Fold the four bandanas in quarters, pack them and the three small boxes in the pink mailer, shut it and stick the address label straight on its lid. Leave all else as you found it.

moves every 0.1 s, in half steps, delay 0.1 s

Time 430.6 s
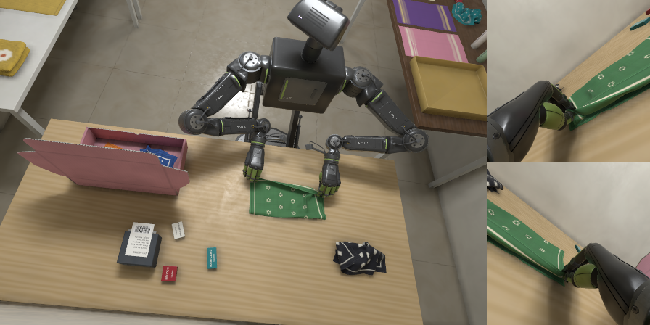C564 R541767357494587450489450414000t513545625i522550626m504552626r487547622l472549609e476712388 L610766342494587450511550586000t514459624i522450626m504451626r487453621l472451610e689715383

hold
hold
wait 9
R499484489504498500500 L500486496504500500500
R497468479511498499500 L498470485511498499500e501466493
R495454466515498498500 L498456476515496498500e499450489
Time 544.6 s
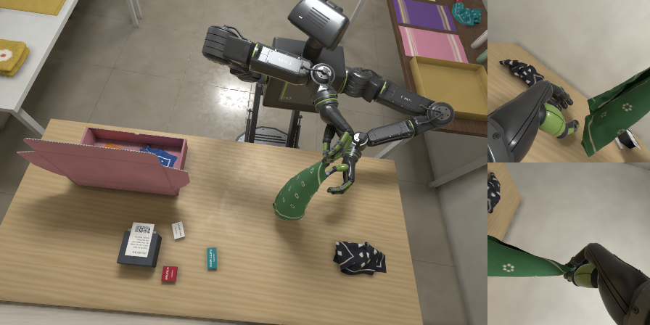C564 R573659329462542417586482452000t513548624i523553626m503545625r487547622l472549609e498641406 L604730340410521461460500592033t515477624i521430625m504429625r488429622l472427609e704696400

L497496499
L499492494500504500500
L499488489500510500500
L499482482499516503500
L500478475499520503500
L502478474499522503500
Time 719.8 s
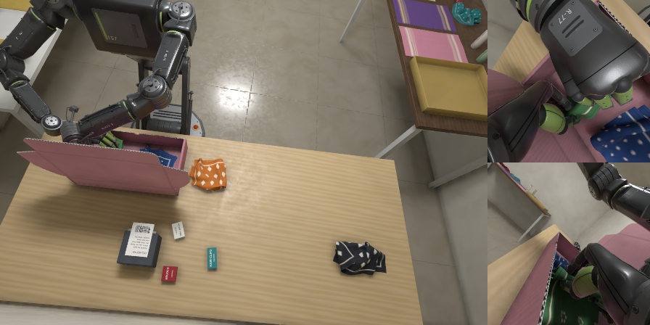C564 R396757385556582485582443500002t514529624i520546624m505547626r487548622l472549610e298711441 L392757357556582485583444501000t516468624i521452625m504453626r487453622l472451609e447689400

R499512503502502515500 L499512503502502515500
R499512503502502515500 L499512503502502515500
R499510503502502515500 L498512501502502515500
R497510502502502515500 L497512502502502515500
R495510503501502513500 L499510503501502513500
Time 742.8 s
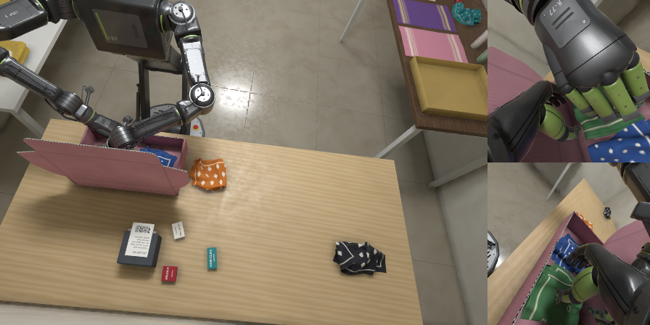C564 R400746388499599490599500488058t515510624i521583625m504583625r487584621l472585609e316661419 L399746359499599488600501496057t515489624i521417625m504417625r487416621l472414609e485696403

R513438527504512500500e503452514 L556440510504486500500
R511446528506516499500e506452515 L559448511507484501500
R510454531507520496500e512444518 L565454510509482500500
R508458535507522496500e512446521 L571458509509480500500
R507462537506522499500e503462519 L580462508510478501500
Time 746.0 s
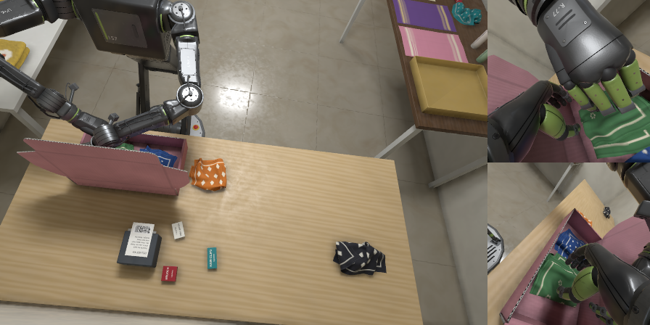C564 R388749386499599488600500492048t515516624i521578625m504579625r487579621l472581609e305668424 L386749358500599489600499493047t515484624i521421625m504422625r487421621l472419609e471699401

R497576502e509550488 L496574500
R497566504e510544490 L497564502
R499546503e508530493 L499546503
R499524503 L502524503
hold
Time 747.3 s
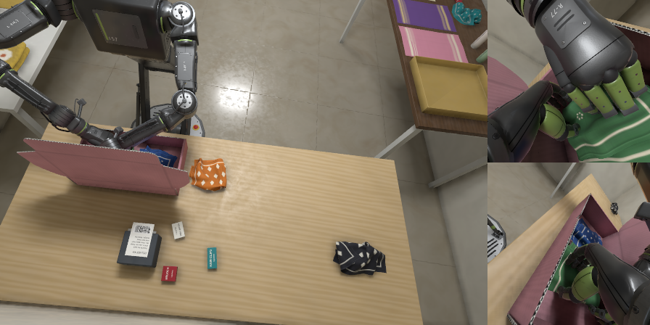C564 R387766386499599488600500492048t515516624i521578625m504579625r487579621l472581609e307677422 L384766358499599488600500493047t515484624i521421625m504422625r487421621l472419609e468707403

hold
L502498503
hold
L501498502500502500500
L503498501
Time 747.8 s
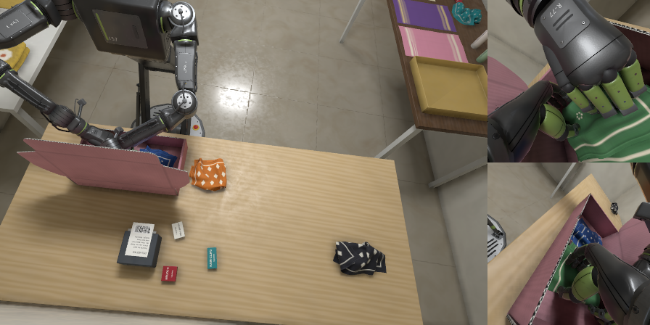C564 R387766386499599488600500492048t515516624i521578625m504579625r487579621l472581609e307677422 L384766358499599488600500493047t515484624i521421625m504422625r487421621l472419609e468707403

R505500502 L505500502
R510502501 L508502502
R511504503 L510504501
R511504503 L510504501
R507502501 L508502502
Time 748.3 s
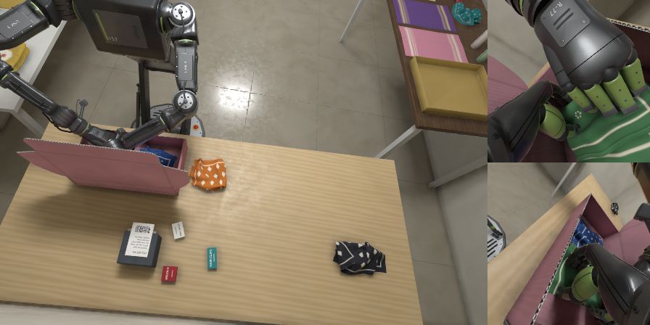C564 R388767386499599488600500492048t515516624i521578625m504578625r487579621l472581609e309678421 L386767358499599488600500492047t515484624i521421625m504422625r487421621l472419609e469707404

R503500501 L504500503t500501500
hold
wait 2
R501502502 L501502502
R501506502 L501504502
R501508502 L501506502
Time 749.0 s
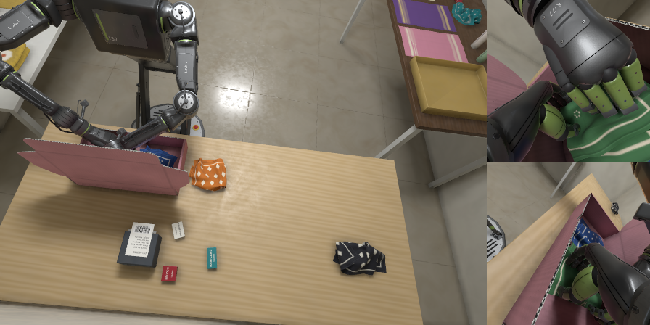C564 R389768386499599488600500492048t515516624i521578625m504578625r487579621l472581609e309678421 L386768358499599488600500492048t515485624i521421625m504422625r487421621l472419609e469708404

R501508502 L500506500
L502508499
L503508501
hold
hold
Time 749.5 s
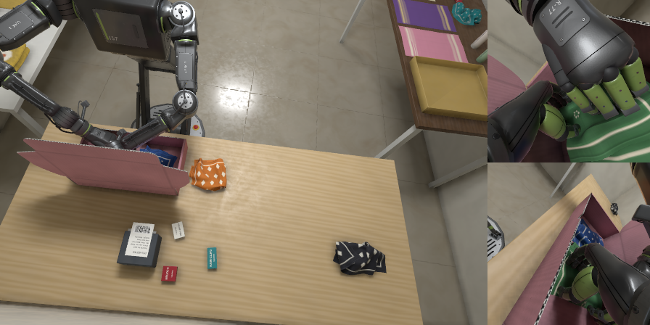C564 R389768386500599488600499492047t515515624i521577625m504578625r487579621l472581609e309680421 L386769358499599488600500492048t515485624i521422625m504422625r487421621l472419609e468708404

Ri500502501
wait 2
Lt500499500
Ri500503500
R498508501500498500500 L503508501
Li500499501
hold
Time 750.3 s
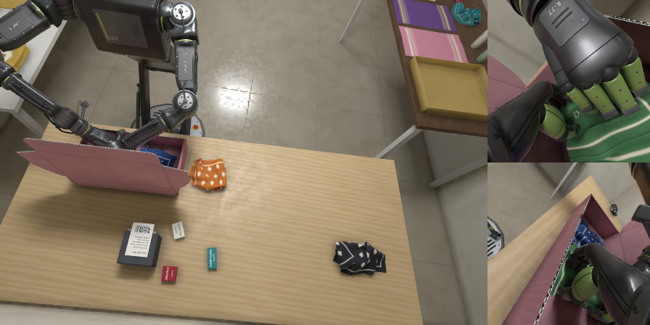C564 R389768385501599488600498493047t515515624i521578625m504578625r487579621l472581609e308681421 L386769358499599488600500492048t515485624i521422625m504422625r487421621l472419609e468708404

Ri500503501
Lt500498500
hold
Ri500504501
Li500498500
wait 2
Ri501504500 Li500498500
R498506501500500500500
Li500497500
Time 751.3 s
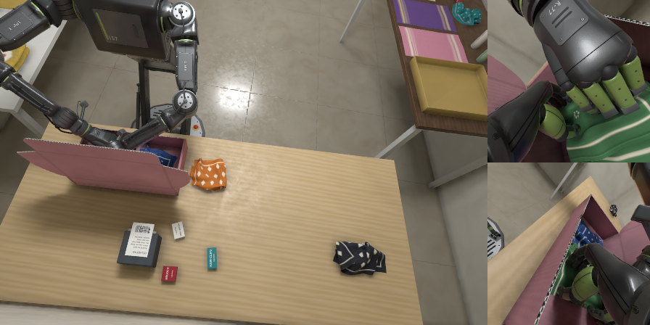C564 R389768385502599488600497493048t515515624i521578626m504578625r487579621l472581609e308681422 L386769358499599488600500492048t515485624i521422625m504422625r487421621l472419609e468708404

L503506501t499498500
R501506502i500504500
R501508502
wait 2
Rt500505500i500498500m500495500r500495500l500493500 Lt500494500i500503500m500505500r500505500l500505500
Ri500496500 L503508501t500495500i500505500
Ri500495500m500495500r500495500l500493500 Lt500495500m500505500r500505500l500505500
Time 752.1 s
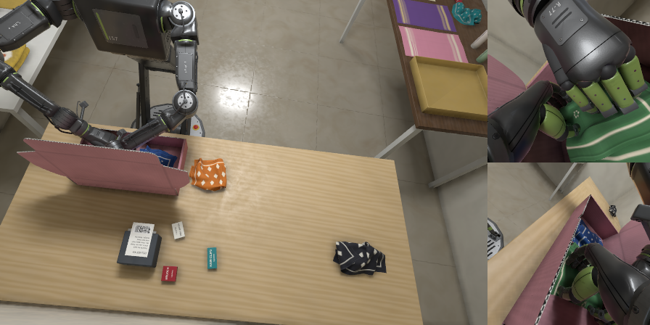C564 R389768385502599487600497493047t515516624i521578625m504577625r487578621l472579609e308682422 L386769358499599488600500492047t515484624i521422625m504423625r487422621l472420609e468708404

Rt500505500m500495500r500495500l500494500 Lt500495500i500505500m500505500r500505500l500505500
Ri500496500m500495500r500495500l500494500 Li500505500m500505500r500505500l500505500
Rt500505500i500495500m500495500r500495500l500494500 Lt500495500i500505500m500505500r500505500l500505500
Rt501505500i500501500m500495500r500495500l501495500 Lt500494500i500505500m500505500r500505500l500505500
Rt501506500i500501500m500495500r500495500l501495500 Li500505500m500505500r500505500l500505500
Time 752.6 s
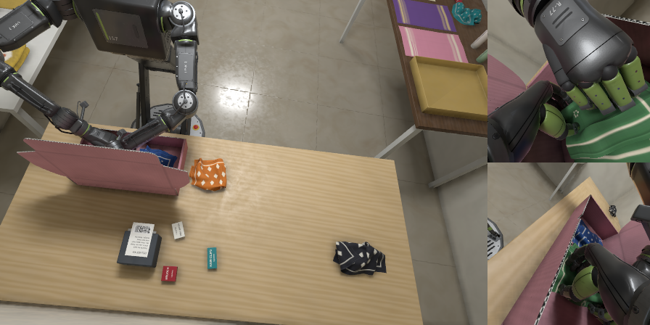C564 R389768385502599487600497493036t514521625i521576625m504568625r487569621l472567609e308682422 L386769357499599488600500492037t515482625i521427625m504431625r487431621l472430609e468708404

Rt501506500m500495500r500495500l500496500 Lt501493500i500505500m500505500r500505500l500505500
Rt501507499m500495500r500495500l500496500 L503508501t501493500i500505500m500506500r500505500l500505500
Rt501507499m500495500r500495500l500496500 Lt501495500i500506500m500506500r500505500l500505500
Rt501507499m500494499r500495500l500496500 Lt501498499i500506499m500506499r500505500l500505500
Rm500494499r500495500l500496500 L504508503i500506500m500506499r500505500l500505500
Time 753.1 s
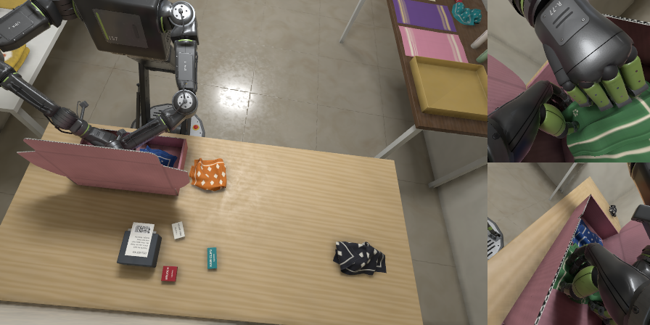C564 R389768385502599487600497493028t515526624i521577625m504563626r487562622l473561609e308681422 L386769357499599488600500492029t515479625i521433626m504438626r487438622l472437609e468708404

Rt500505500i500501500m500494499r500495500l500496500 Lt500498499i500506500m500506499r500505500l500505500
Rm500494499r500495500l500496500 Lm500505500r500505500l500505500
Rt500505500m501499499r500495500l500496500 Li501507500m500505500r500505500l501505500
Rt500506499r500495500l500496500 Li501507499m500506499r500505500l501506500
Rt500507499r500494500l500496500 Li500507499m500506499r500505500l500506500
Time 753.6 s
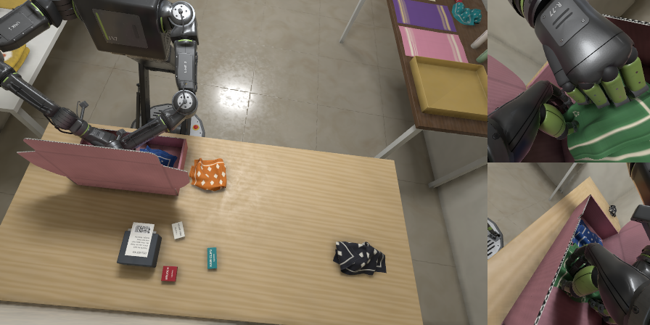C564 R389768385502599487600497493023t515530625i520576625m504560626r487555622l472555609e308681422 L386769357499599488600500492022t515478624i521439626m504444626r487446622l472445609e468708404

Rr500494500l500496500 Li500507499m500506499r500506500
Rt500506500m500499500r500495499l500497500 L507510501m500505500
Rt501502500r500503500l499502501 Li500506500m500504500
Rt501507498i500498500m500498499r501513499l500515500 Lt500494499i500502499m500501499
Rt502512496i500495500m500496499 Lt501488498i500504498m500502498
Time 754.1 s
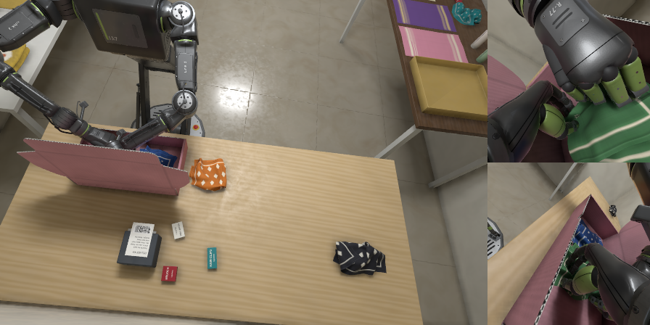C564 R389768385502599487600497493021t514533625i520577625m504561626r487550622l472550609e308681422 L385769357498599488600501492014t515478624i521447626m504451626r487453622l472451609e468709404

Ri500494500 Lt501484498i500507497m500504498
Rm500496499l501503500
Lt501487498i500503499m501504499
Rm500497499 Lt501487498i499504499
L503508501
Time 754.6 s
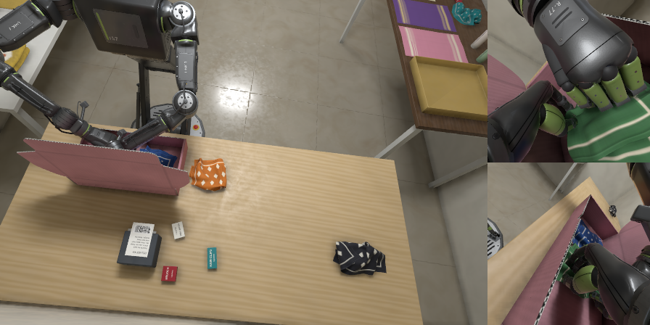C564 R389768385502599487600497493010t516541622i520573625m504559625r488563622l473565609e308681422 L386769357499599488600500492004t514472624i521453625m504452625r487453622l472451609e468708404

Lt501487497
R497508504
R497510504 L504508503
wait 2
Rt501506499i500497500m500497499 Lt502486496i500506497m500504498
R497508504t501512496i500493499m500495498 L504506503t502480494i499510496m500506497
R497506504t502514495i500492499m500494498r500499500 Lt503479493
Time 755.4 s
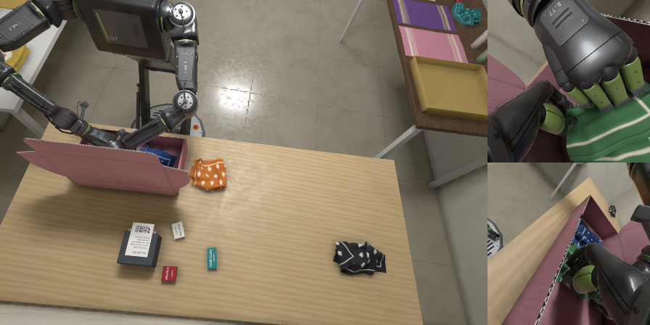C564 R389768385503599487600497493008t515543622i520572625m504559625r488563622l473564609e308682422 L386769357499599488600500492001t515468624i521452625m504453625r487453622l472451609e468708404

Ri500492499l500499500 Li499510496m500506497
R497504504t502513495m501493498r500498500l500498500 L503504501t502480493i499510496
Ri500496499m501492498
Ri500496499r500498500l500498500 Lt503479493
Rt501512495m500491497 Lt503479493i501511495
hold
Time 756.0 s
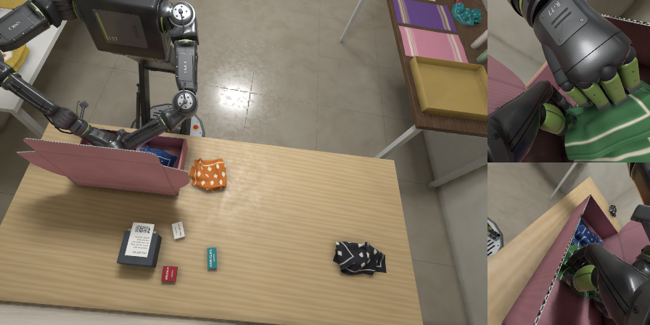C564 R389768385502599487600497493002t516546622i520567624m504560626r488560622l473562609e308681422 L386769358499599488600500492001t514468624i519452625m503453625r487453622l472451609e468708404

Rl500499500
Ri500496499m501491497r500499500 L504504503i495509496
hold
hold
Lt502479493i498511495
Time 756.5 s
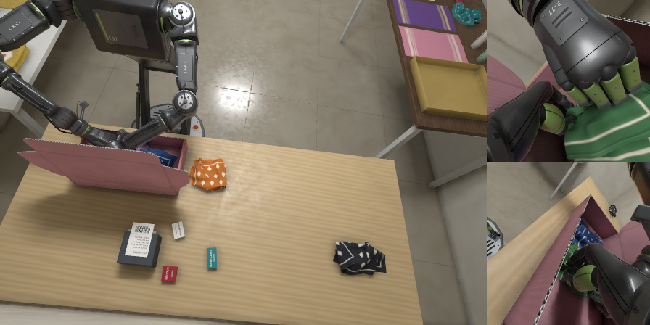C564 R389768385502599487600497493002t516546622i520566624m504560626r488559622l473561609e308681422 L386769358499599488600500492000t515468624i521452625m503453625r487453622l472451609e468708404

hold
Rm500490496
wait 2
R499504503 L504502500
R499502503502502503500 L505500502
R499500503503502505500 L505498502
R500500504 L504496503
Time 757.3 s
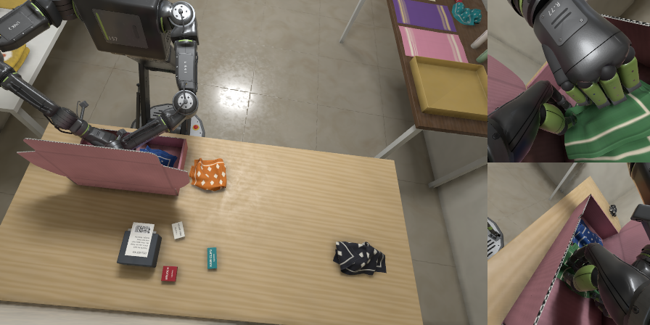C564 R389768385501599488600498492001t516547622i520566624m503559626r488559622l473561609e308680421 L386769358499599488600500492000t514468624i518452625m503452626r487453622l472451609e468708404

R500500504500500504500 L504494503
Ri500495499
R500500504
L501498502500498500500
Rt501512495
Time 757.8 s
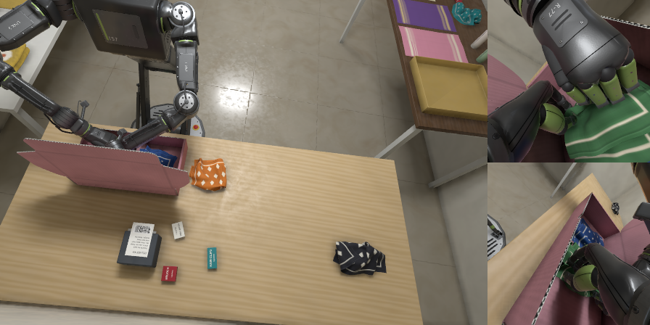C564 R389768385499599488600500492000t516547622i520566624m503559626r488559622l473561609e309679421 L387768358499599488600500492000t514467624i518452625m503452626r487453622l472451609e469708404

hold
R502496503l500499500 L503492501
R504486503r500499500 L505482502
R506474503 L507472501
R512462500 L510464501
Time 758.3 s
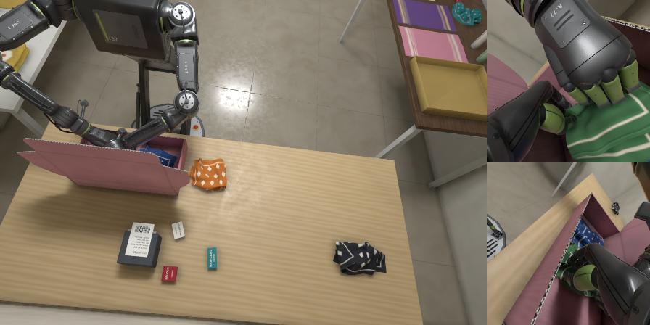C564 R389766385499599488600501492000t516548622i520566624m503558626r488558622l473560609e309677421 L387766358500599488600500493000t514467624i518452625m503452626r487453622l472451609e470707404

R516458500e507472496 L514458501
R519456501m501491497e510472494 L519456501
R522458499e509478495 L521458500
R524460498e510482494 L521462500
R524460498t500511495i500494499l500499500e517476493 L523460496
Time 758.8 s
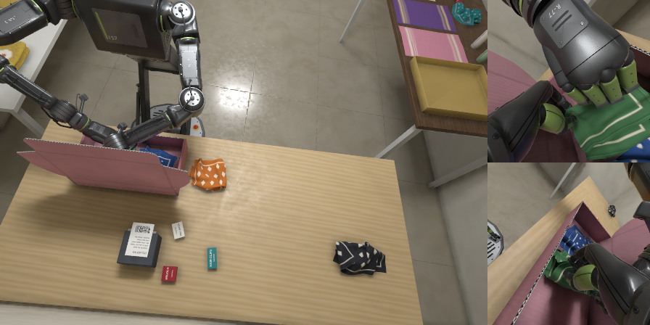C564 R393756385498599488600501492000t517549622i520566624m503557626r488558621l473560609e310671420 L391756357499599488600500493000t514467624i518452625m503452626r487453622l472451609e475702403

R524460498r500499500 L521460497
R523460501 L523460501
R522456499t500512495m501491496 L520454498
R520458498500502500500 L521460500
R518458499 L518460499
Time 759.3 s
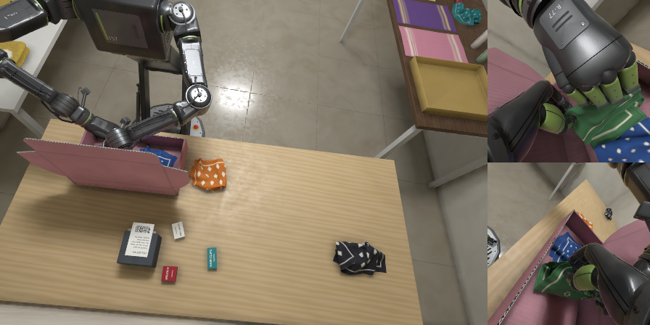C564 R399746384498599488600501493000t517548622i520566625m503557626r488557621l473559609e314664419 L397745356499599488600500493000t514467624i518452625m503452626r487453622l472451609e480697402

R519458501i500493498l500499500 L518458499
R521458500r500499500 L518458499e512472498
R518462499 L518462499e510474497
R512472500 L513470499
R507482501 L505482502
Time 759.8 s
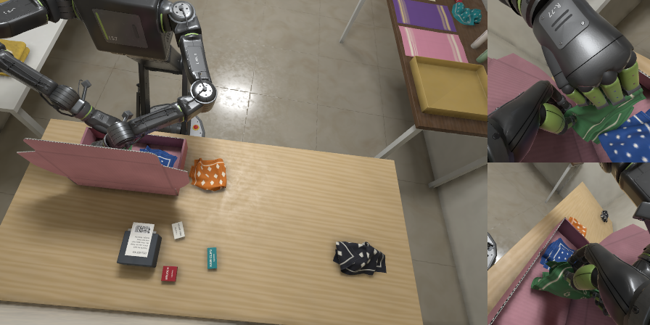C564 R404734383498599488600501492000t517549622i520566625m504557627r488556621l473558609e317658418 L402734355499599488600500493000t514467624i518452625m503452626r487453622l472451609e485691402

R503490501 L501492502
hold
hold
hold
hold
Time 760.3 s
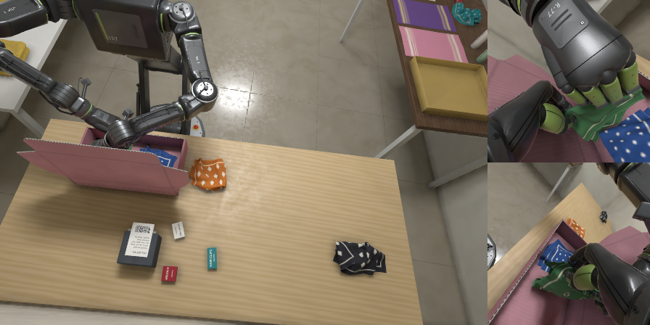C564 R405733383498599488600501492000t517549622i520566625m504557627r488556621l473558609e317658418 L403733355499599488600500493000t514467624i518452625m503452626r487453622l472451609e485691402

hold
hold
R498500505
hold
R499498503
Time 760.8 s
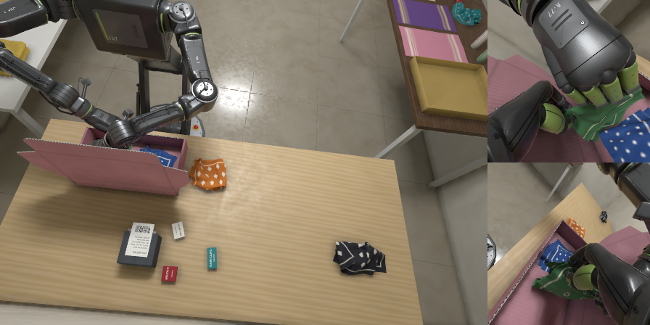C564 R404733383498599488600501492000t517549622i520566625m504557627r488556621l473558609e317658419 L403733355499599488600500493000t514467624i518452625m503452626r487453622l472451609e485691402

hold
hold
hold
hold
hold
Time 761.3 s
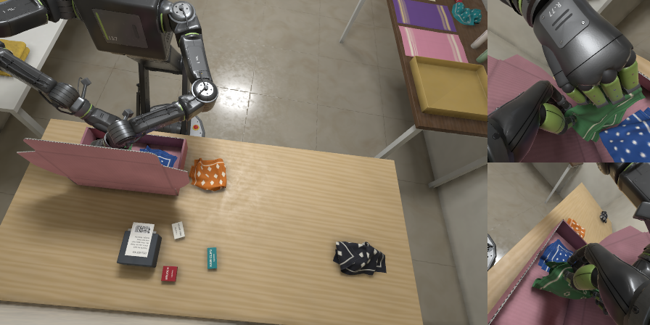C564 R404733383498599488600501492000t517549622i520566625m504557627r488556621l473558609e317658419 L403733355499599488600500493000t514467624i518452625m503452626r487453622l472451609e485691402

hold
R502480503 L500478504
R503458505e495482507 L501458506
R502438508e497470511 L504438507
R505426509e496466514 L505428509
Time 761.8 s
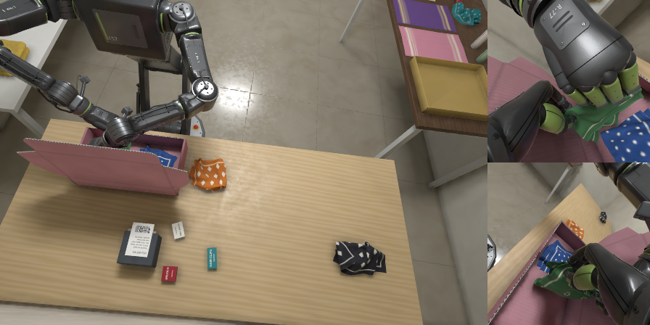C564 R405727384498599488600501492000t517549622i520566625m504557627r488556621l473558609e316654420 L403727356499599488600500493000t514467624i518452625m503452626r487453622l472451609e486687402

R508420510e498468513 L507420508
R509420509502500499500e500470512 L508422510
R509422509e504470511 L509424509
R512424509e506470510 L512424509
R517424511e511472508 L515424510
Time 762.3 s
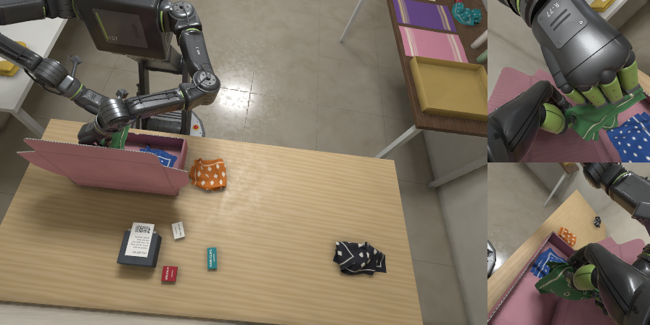C564 R406708385498599489600501492000t517549622i520566625m504557627r488556621l473558609e316646423 L404708358499599488600500493000t514467624i518452625m503452626r487453622l472451609e486679401

R520422512e516470507 L517424511
R524422510e520470507 L522422511
R524428510e524472505 L524426510
R521442509 L520442507
R516460507499500498500 L513460507
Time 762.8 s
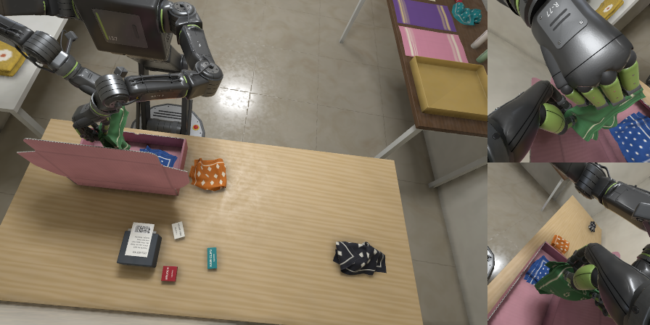C564 R412688387498599489600501492000t517549622i520566625m504557627r488556621l473558609e321638426 L410688360499599488600500493000t514467624i518452625m503452626r487453622l472451609e488669402

R506480503 L506480503
L501492502
hold
hold
hold
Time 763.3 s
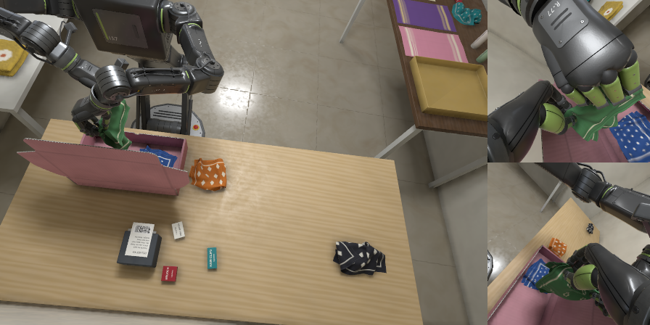C564 R414683388499599489600500492000t517549622i520566625m504557627r488556621l473558609e323636426 L412683360499599488600500493000t514467624i518452625m503452626r487453622l472451609e488666403

hold
hold
L497498504
hold
hold
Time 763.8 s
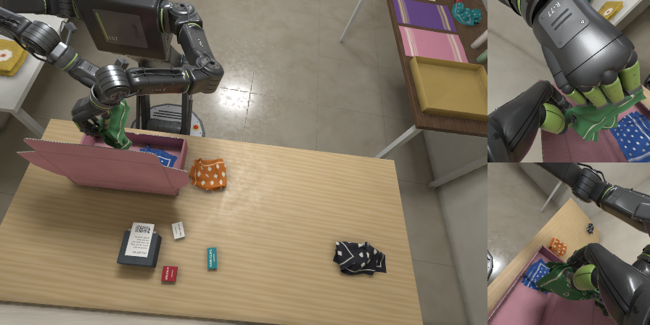C564 R414683388499599488600500492000t517549622i520566625m504557627r488556621l473558609e323636426 L412683361499599488600500493000t514467624i518452625m503452626r487453622l472451609e488666403

hold
hold
hold
hold
hold
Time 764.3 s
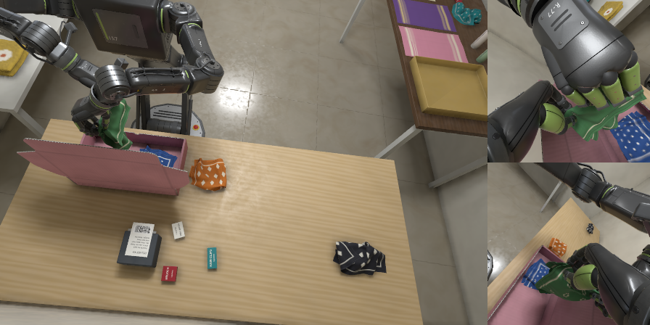C564 R414683388499599488600500492000t517549622i520566625m504557627r488556621l473558609e323636426 L412683361499599488600500493000t514467624i518452625m503452626r487453622l472451609e488666403

hold
hold
B500503500
B500508500
B500514500
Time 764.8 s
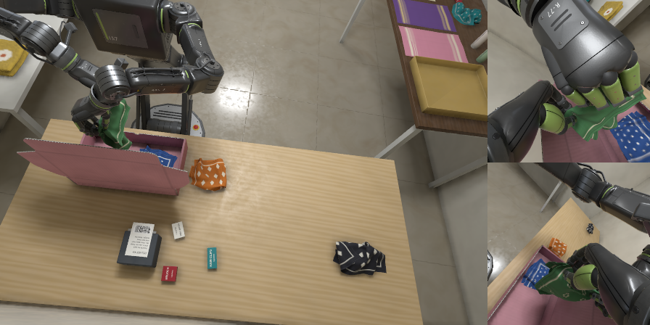C564 R414683388499599488600500492000t517549622i520566625m504557627r488556621l473558609e324636426 L412683361499599488600500493000t514467624i518452625m503452626r487453622l472451609e490666403

L508498502500500500500 B500519500
R508498502 B500524500
L505498502 B500529500
B499534500
B499539501
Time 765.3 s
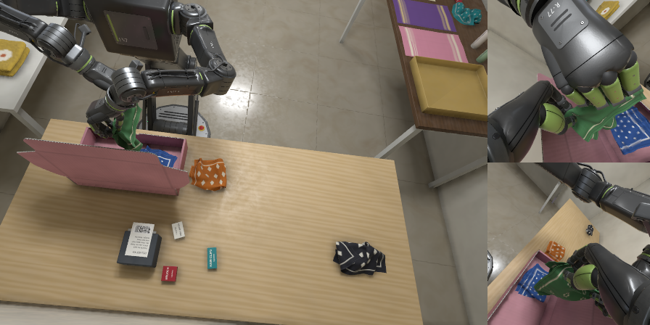C564 R427683387499599488600500492000t517549622i520566625m504557627r488556621l473558609e338636425 L425683359499599488600500493000t514467624i518452625m503452626r487453622l472451609e504666401

B500543501
B500546500
B500550500
B499554500
B499556501
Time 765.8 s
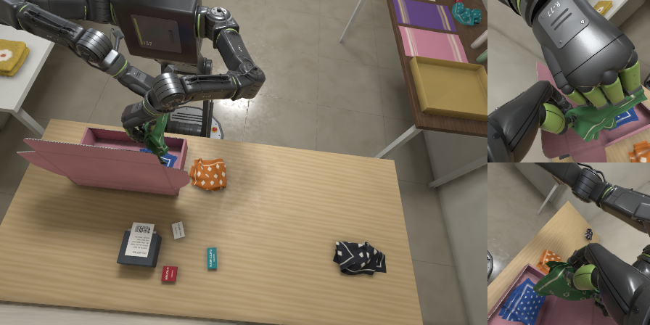C564 R453683385499599488600500492000t517549622i520566625m504557627r488556621l473558609e364636422 L450683357499599488600500493000t514467624i518452625m503452626r487453622l472451609e530666399

B500560501
B500562500
B499562500
B499563501
B500565501
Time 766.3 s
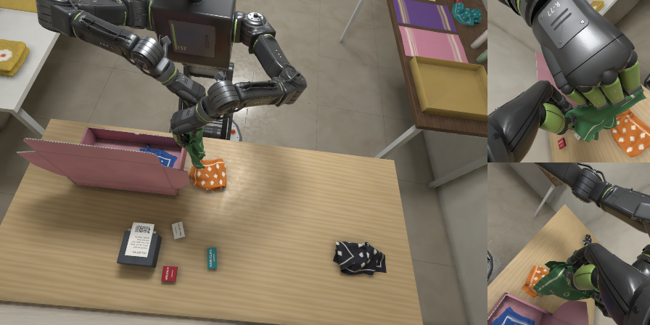C564 R483683382499599488600500492000t517549622i520566625m504557627r488556621l473558609e392636420 L481683355499599488600500493000t514467624i518452625m503452626r487453622l472451609e557666397

B500565500
B499565500
B499565501
B499565501
B500563500
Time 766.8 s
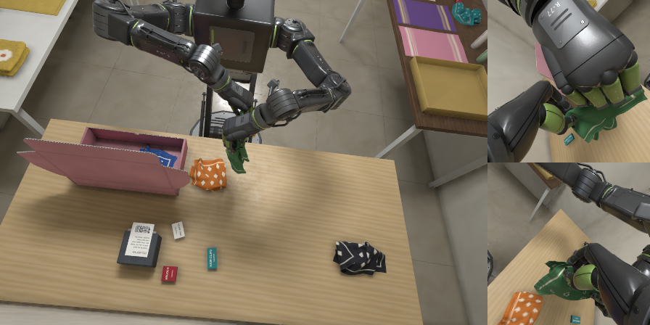C564 R523683379499599488600500493000t517549622i520566625m504557627r488556621l473558609e435636416 L521683352499599488600500493000t514467624i518452625m503452626r487453622l472451609e601666394

L499498503 B500560500
B500559500
B499555501
B499552501
B500549500
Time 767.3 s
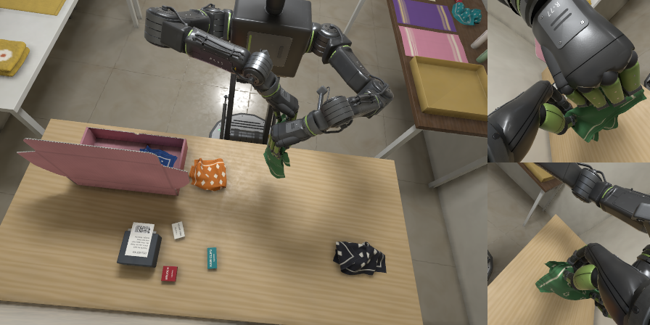C564 R556683377499599489600501493000t517549622i520566625m504557627r488556621l473558609e466636414 L554683349499599488600500493000t514467624i518452625m503452626r487453622l472451609e632666392

B500546500
B500542500
B500538500
B500533500
B499528501
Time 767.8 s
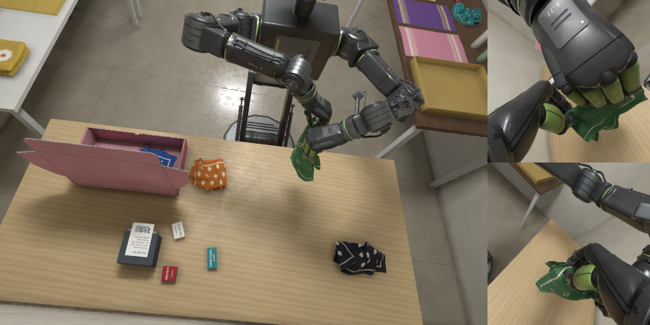C564 R579683375499599489600501493000t517549622i520566625m504557627r488556621l473558609e489636412 L577683347499599488600500493000t514467624i518452625m503452626r487453622l472451609e654666390

B499523500
B500517500
B500512500
B500507500
hold
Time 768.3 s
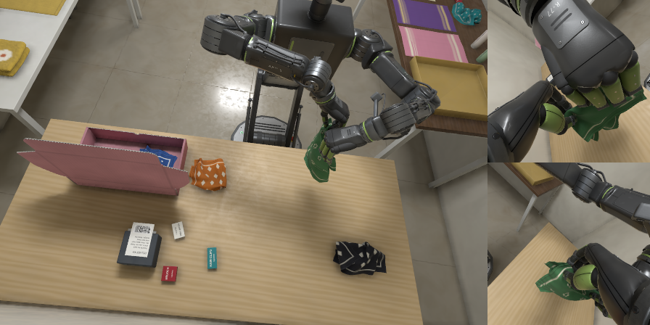C564 R589683374499599488600501493000t517549622i520566625m504557627r488556621l473558609e497636412 L587683347499599488600500493000t514467624i518452625m503452626r487453622l472451609e663666390

hold
hold
hold
hold
hold
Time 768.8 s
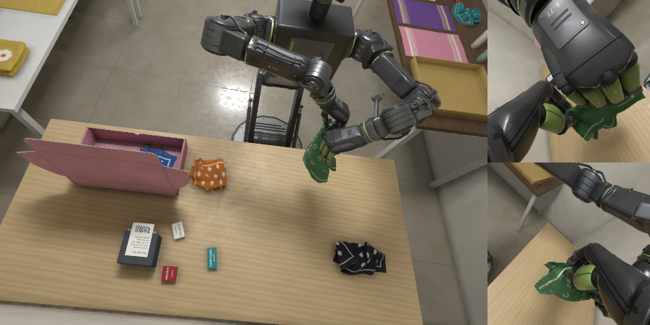C564 R589683374499599488600500493000t517549622i520566625m504557627r488556621l473558609e497636411 L587683347499599488600500493000t514467624i518452625m503452626r487453622l472451609e663666390

hold
hold
hold
hold
hold
